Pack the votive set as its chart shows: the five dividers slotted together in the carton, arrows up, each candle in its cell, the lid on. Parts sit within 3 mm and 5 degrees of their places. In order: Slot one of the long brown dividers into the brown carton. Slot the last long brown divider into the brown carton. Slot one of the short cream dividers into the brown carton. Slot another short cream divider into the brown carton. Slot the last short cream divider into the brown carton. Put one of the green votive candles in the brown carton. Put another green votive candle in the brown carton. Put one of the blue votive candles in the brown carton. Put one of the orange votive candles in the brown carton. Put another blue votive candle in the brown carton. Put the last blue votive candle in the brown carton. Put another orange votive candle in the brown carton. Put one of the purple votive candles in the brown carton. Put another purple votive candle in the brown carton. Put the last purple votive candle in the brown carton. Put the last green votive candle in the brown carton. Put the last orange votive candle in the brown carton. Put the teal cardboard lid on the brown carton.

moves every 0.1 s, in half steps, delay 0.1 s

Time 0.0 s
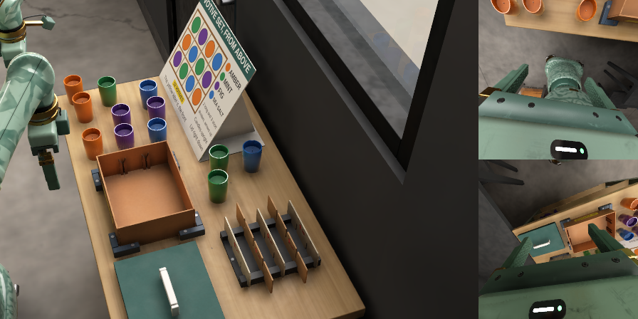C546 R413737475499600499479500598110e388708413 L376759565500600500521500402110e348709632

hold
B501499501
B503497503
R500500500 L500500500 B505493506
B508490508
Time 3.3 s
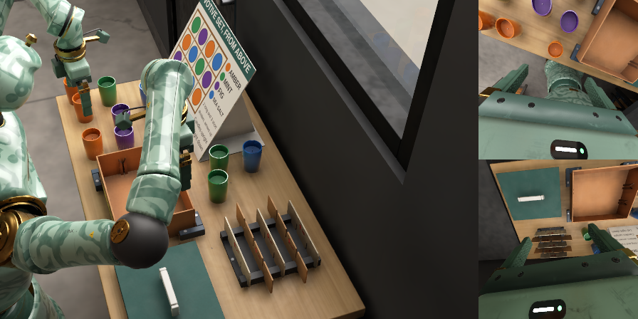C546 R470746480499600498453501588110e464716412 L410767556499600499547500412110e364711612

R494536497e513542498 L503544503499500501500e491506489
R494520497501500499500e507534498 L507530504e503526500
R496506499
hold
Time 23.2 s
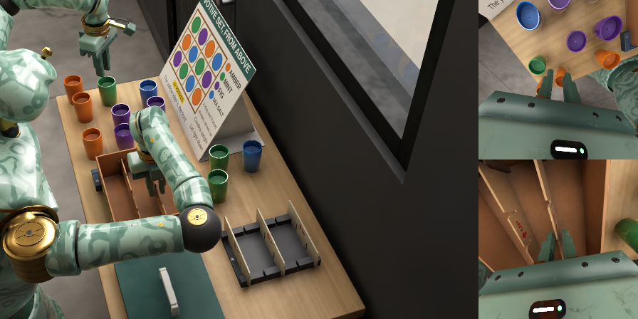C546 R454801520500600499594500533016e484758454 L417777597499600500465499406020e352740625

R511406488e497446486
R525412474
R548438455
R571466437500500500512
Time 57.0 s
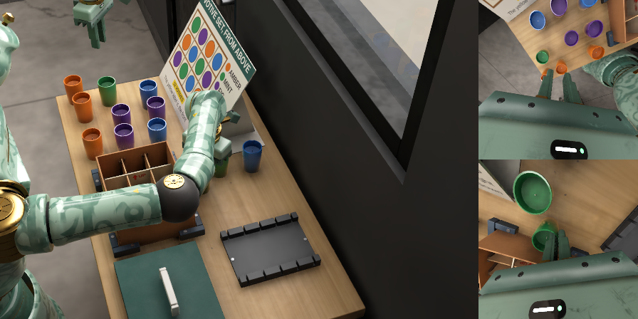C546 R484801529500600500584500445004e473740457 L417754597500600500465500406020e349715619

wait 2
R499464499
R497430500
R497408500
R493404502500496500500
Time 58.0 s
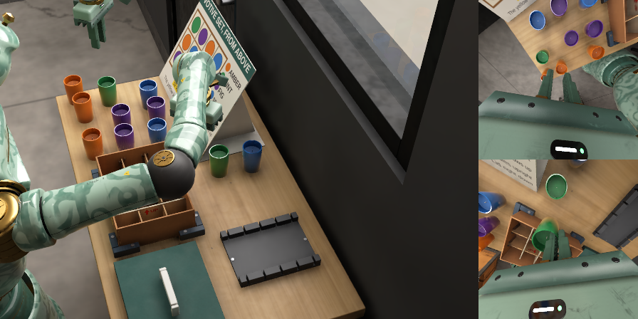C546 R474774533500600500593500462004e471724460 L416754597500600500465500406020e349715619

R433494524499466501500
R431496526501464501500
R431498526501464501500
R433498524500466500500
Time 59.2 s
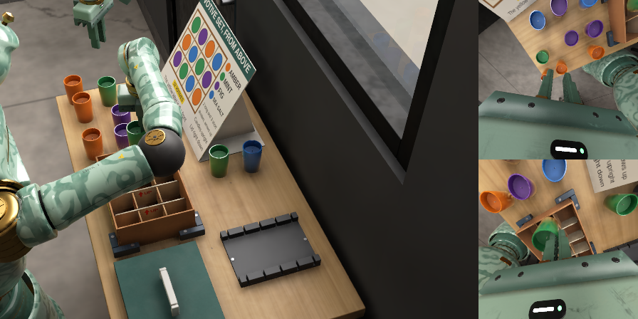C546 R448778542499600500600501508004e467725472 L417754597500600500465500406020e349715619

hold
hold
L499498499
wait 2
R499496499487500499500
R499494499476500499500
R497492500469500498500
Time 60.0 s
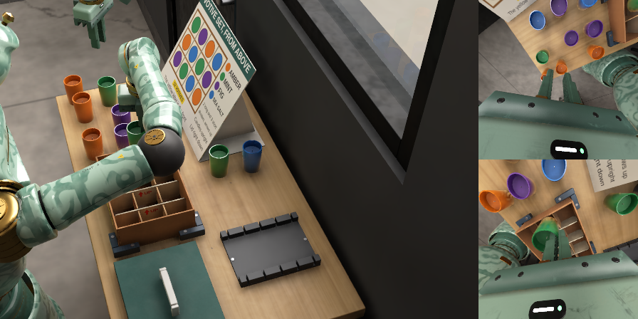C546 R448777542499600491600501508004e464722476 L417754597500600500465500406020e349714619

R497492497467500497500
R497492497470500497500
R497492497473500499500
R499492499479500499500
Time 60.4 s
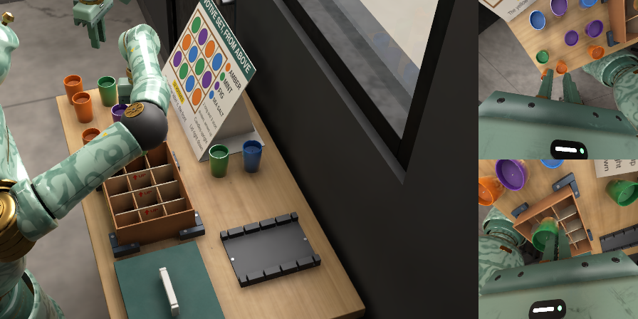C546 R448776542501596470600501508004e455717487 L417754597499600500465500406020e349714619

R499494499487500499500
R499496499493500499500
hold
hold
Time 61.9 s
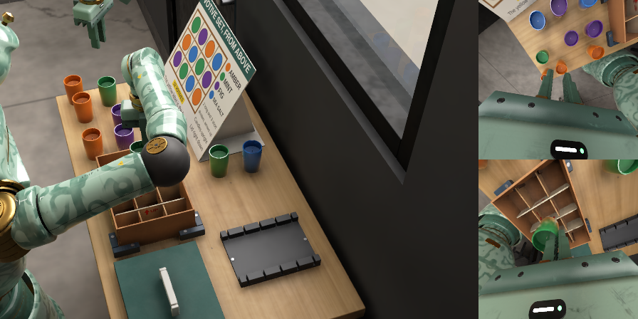C546 R454776516500600492600500507004e473722450 L417754597500600500465500406020e349715619

R507504457514500502500
R504500479507500501500
hold
hold
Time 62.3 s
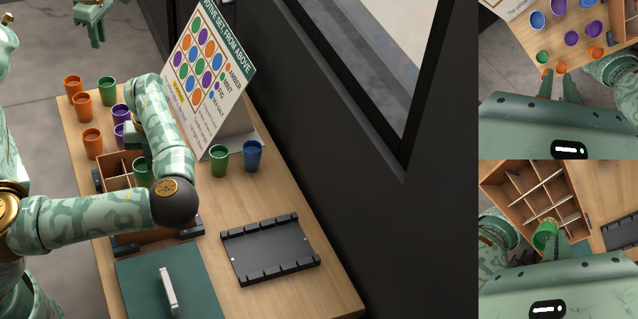C546 R455777511499600500600501508004e474725441 L417754597500600500465500406020e349715619

hold
hold
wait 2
R499518499
R499540499
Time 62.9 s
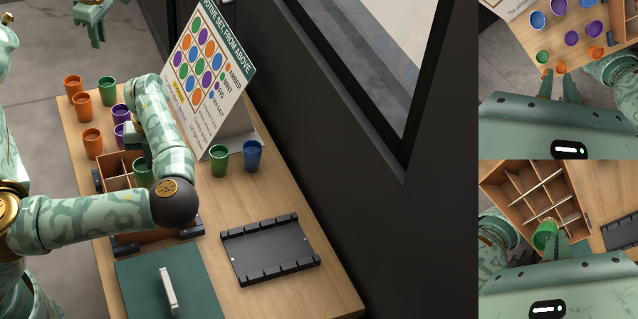C546 R455779511500600499600501507004e474726441 L416754597500600500465500406020e349714619

R499556499
R499564499
R499562499
R499554499500500500500
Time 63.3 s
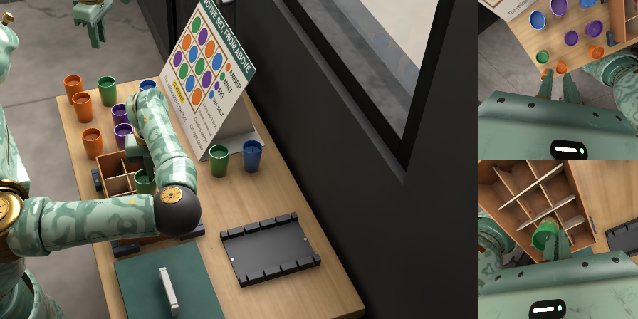C546 R455791511499600499600501508004e475733441 L417754597500600500465500406020e349715619

R499542499
R499532499
R499518499
R499508499500500500510
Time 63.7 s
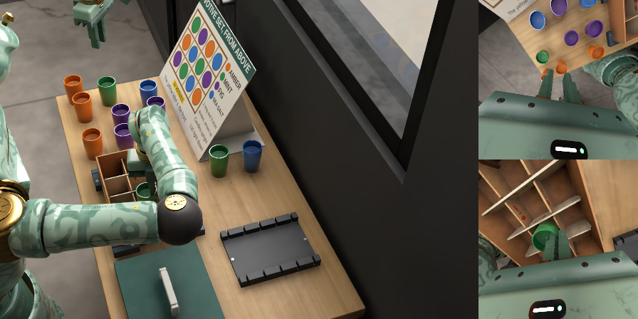C546 R455800511499600499600501507004e476738441 L417754597500600500465500406020e349715619

hold
hold
hold
hold
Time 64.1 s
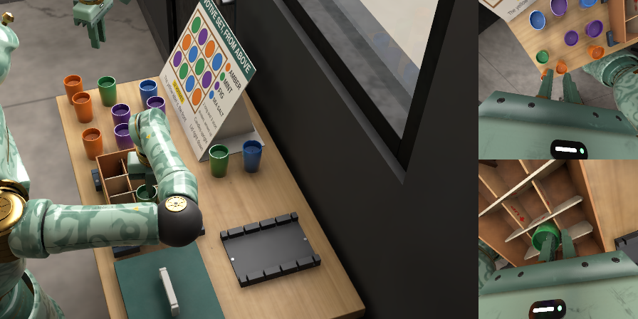C546 R455800511499600499600501508014e476738441 L417754597500600500465500406020e349715619

hold
R501464501
R507430510
R526430533
R548450557500500500506
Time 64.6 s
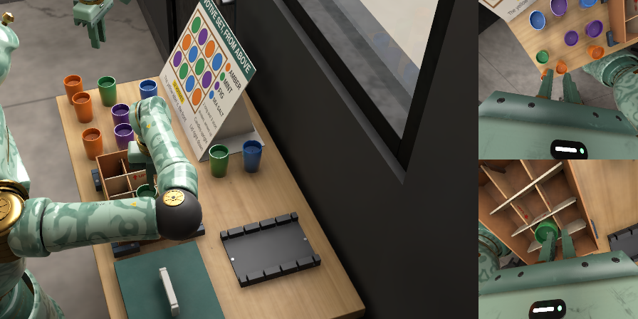C546 R458789514499600500600501508014e475731444 L416754597500600500465500406020e349714619

R563474571
R567490578
R567498578
R567500578
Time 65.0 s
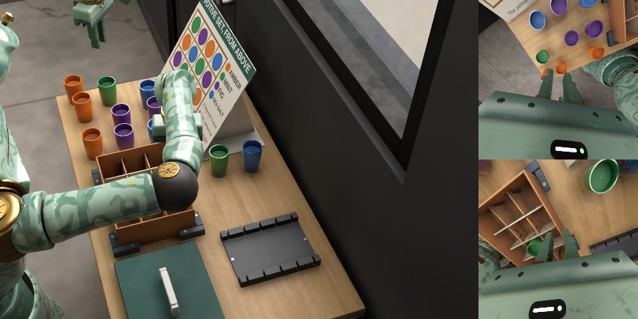C546 R473786533498600499600502507020e472729458 L417754597500600500465500406020e349714619

R563504573
R557508565
R541514547
R522518526
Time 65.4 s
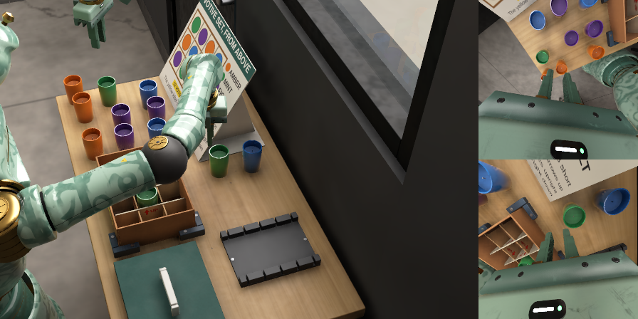C546 R483787545498600499600502507020e466730475 L417754598500600500465500406020e349714619

R512512511
hold
hold
hold
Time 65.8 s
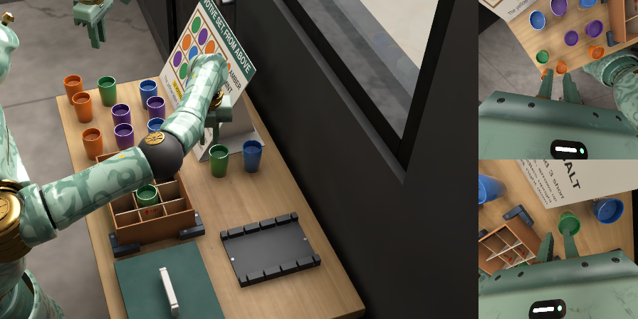C546 R485789546499600500600501507020e465731477 L417754597500600500465500406020e349715619

hold
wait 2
R501528496
R503554494
R501556496
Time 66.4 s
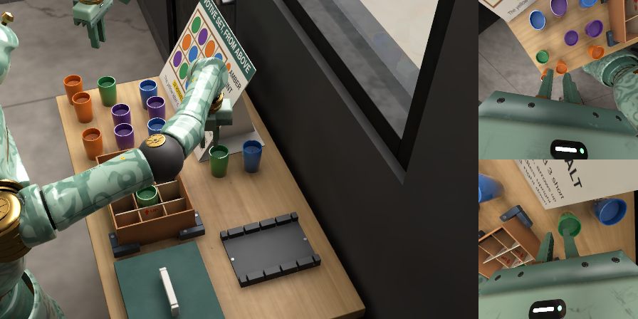C546 R485795546499600500600501508020e466735476 L416754597500600500465500406020e349715619

R500540497
R499520499
hold
hold
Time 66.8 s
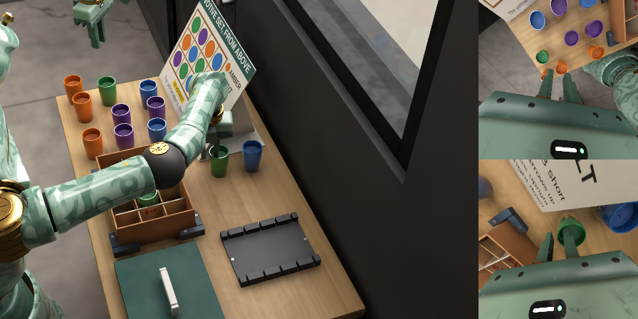C546 R485801546499600500600501507020e466738476 L417754597500600500465500406020e349715619

R499498499499500499480
hold
R500498500
hold
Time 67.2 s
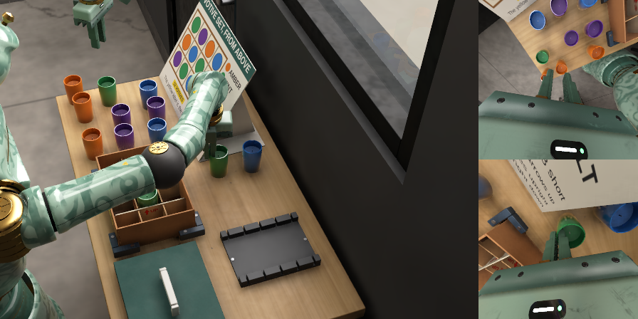C546 R485801546500600499600500507004e466738476 L417754597500600500465500406020e349715619

hold
hold
R499466499
R500434500
R500412500
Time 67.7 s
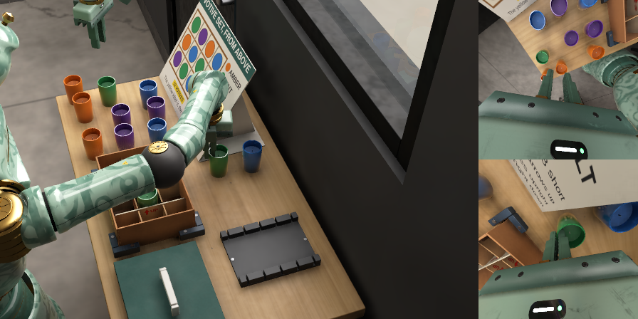C546 R486794546500600499600500507004e466734476 L417754597499600500465500406020e349715619

R493408499
R473414499
R448430497
R425456495501500501500e507478479
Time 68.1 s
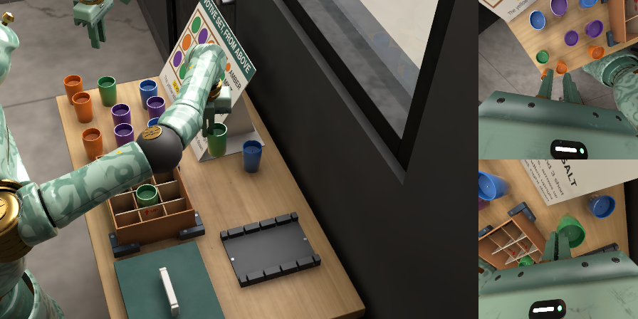C546 R482778546500600499600500507004e465723475 L417754597499600500465500406020e349715619

R409478494e509496479
R404494494e505498489
R404498494e501498496
R411502492
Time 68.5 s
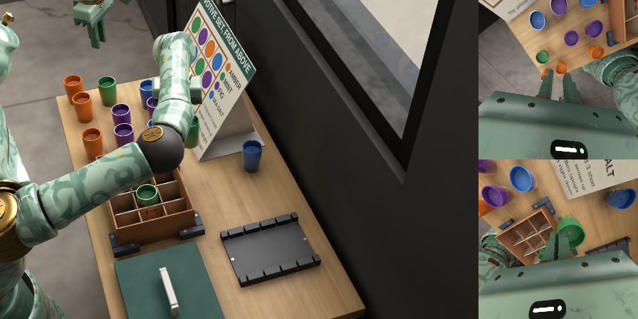C546 R460774544500600500600500508004e466722471 L417754597499600500465500406020e349714619

R423508493499500501500
R446516496
R467518499
R484510499
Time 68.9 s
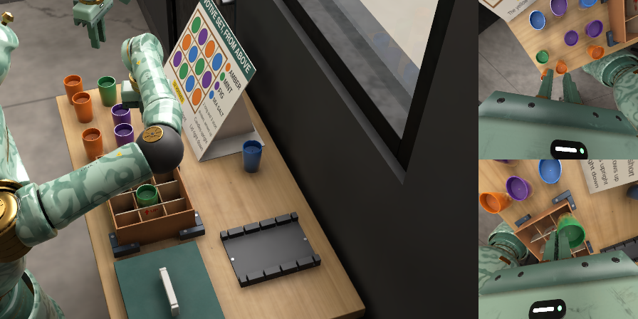C546 R449776543500600499600500508004e466724473 L417754597500600500465500406020e349714619

R496502499
hold
hold
hold
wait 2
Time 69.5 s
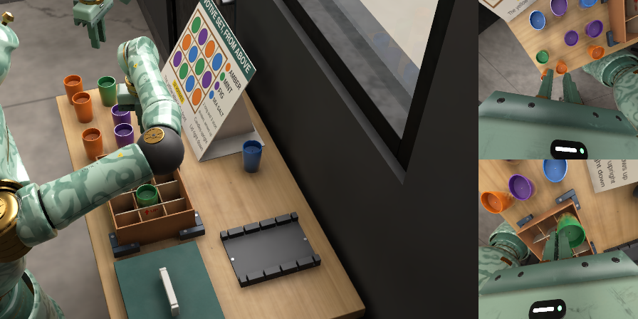C546 R448777543499600499600501508004e466724473 L417754597500600500465500406020e349714619

R499518501
R500538503
R500554503
R500562500
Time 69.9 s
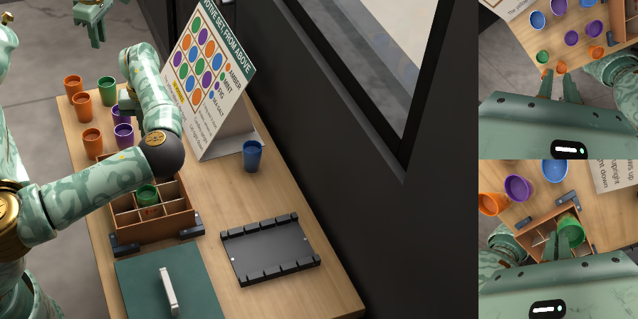C546 R448787543499600499600501508004e467729473 L417754597500600500465500406020e349714619

R499562499
R499554499
R499542499
R499532499
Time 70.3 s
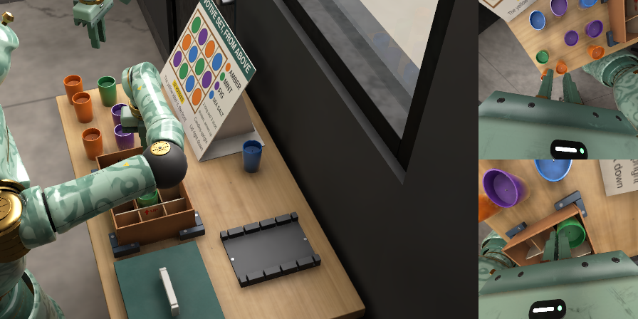C546 R448797543499600499600501508004e467736474 L417754597500600500465500406020e349714619

R499520499
R500508500500500500510
hold
hold
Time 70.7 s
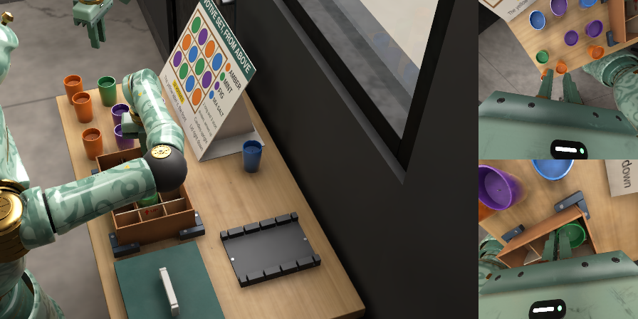C546 R448800543499600499600501508014e467738474 L417754597500600500465500406020e349714619

hold
hold
R499498499
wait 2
R503464500501500499500
R511430500503500500500
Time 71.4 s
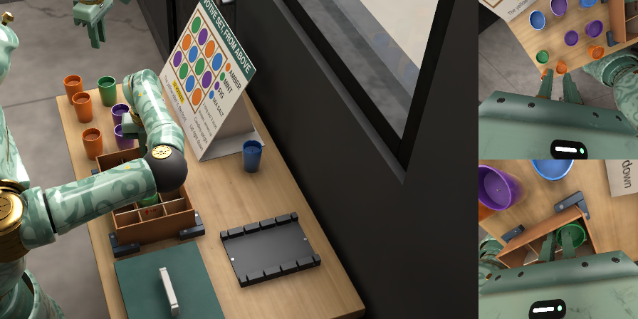C546 R448795543500600500600500508014e467736474 L417754597499600500465500406020e349714619

R541430503508500500500
R575450508514500500506
R596474509517500502500
R605490511518500501500
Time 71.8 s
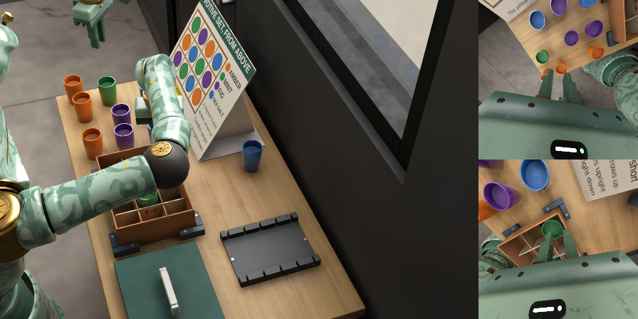C546 R462786545498600509600501508020e469731468 L417754597500600500465500406020e349714619

R606498513520500499500e511526477
R605498511521500501500
R606500510521500501500
R606500510520502499500
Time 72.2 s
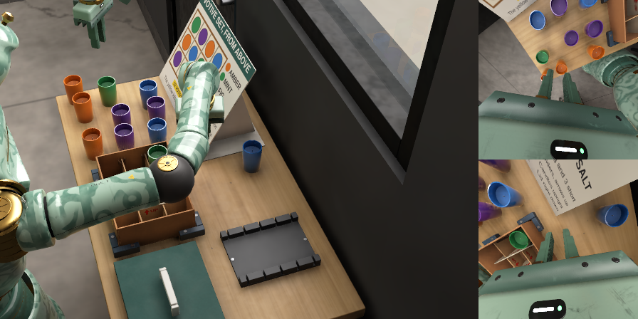C546 R485785548497597524600501508020e471736464 L417754597500600500465500406020e349714619

R598504510518502498500
R585506509517500500500
R562512507514500500500
R537516505
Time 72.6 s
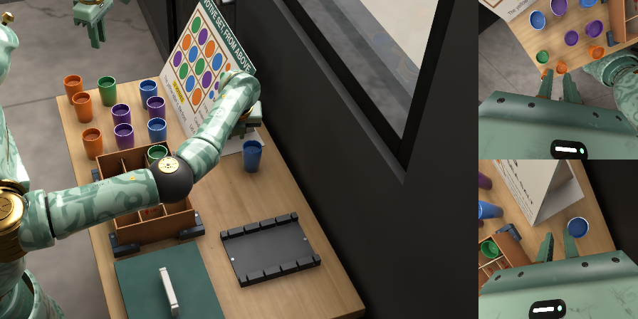C546 R505787551496593536600501507020e470739468 L417754597500600500465500406020e349714619

R514512502504500498500
hold
hold
R500498500
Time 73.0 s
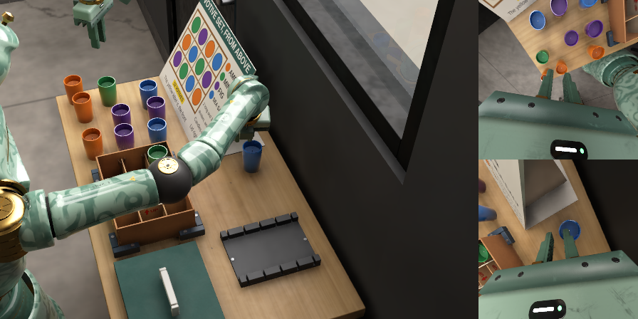C546 R506788551497593537600500508020e469740469 L417754597500600500465500406020e349714619

hold
hold
hold
R499524501
R499548504
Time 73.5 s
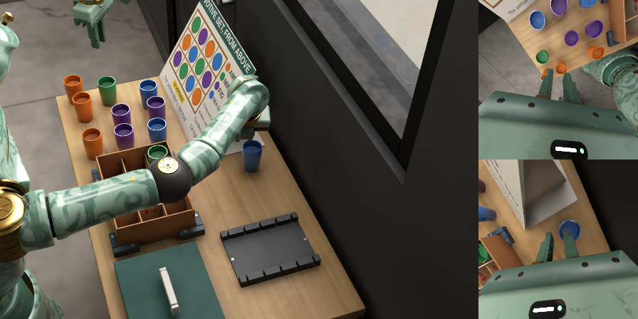C546 R506790551497593537600500508020e469741469 L416754597500600500465500406020e349714619

R500552503
R500538500
R497518500
R497504500
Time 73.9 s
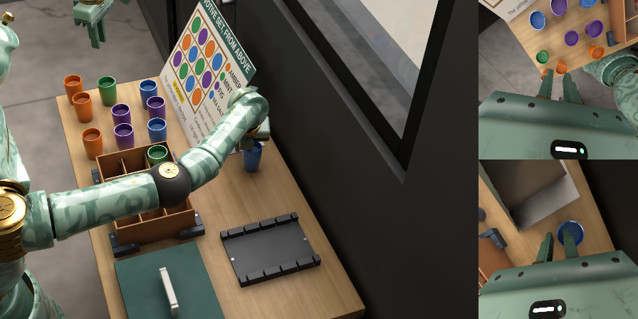C546 R506799552497593537600501507020e468746470 L417754597500600500465500406020e349714619

hold
R499498499500500500480
hold
R500498500
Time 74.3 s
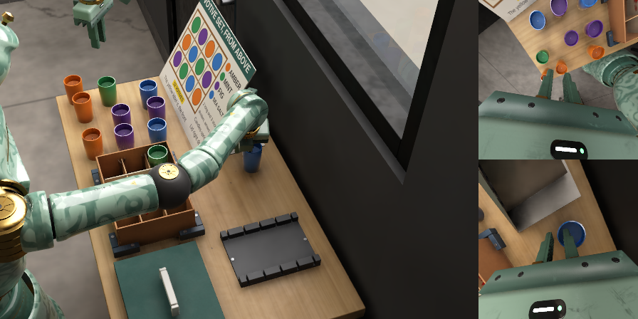C546 R506799552497593537600500508006e469746470 L417754597500600500465500406020e349714619

hold
hold
hold
R499464499
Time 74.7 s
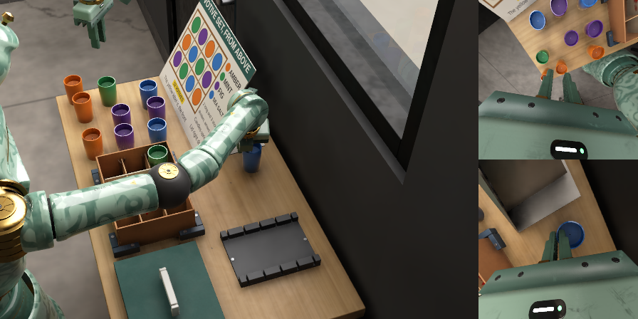C546 R506799552497593537600501507006e468746470 L417754597500600500465500406020e349714619

R500428500
R499404499
R493400493
R475414474
